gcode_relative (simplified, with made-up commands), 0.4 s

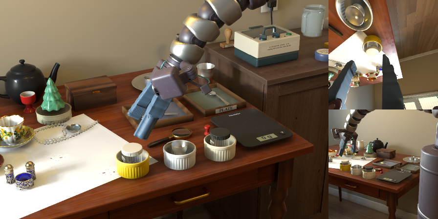R 745 471 883, 41 31 -86, -56 83 2, 94. Camera 260 1606 1515, 32 -85 -42, -94 -34 -3

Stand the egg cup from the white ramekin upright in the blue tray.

G91 G1 X-55.7 Y-57.4 Z-21.5 A-0.7 B8.6 C1.3 S56.5
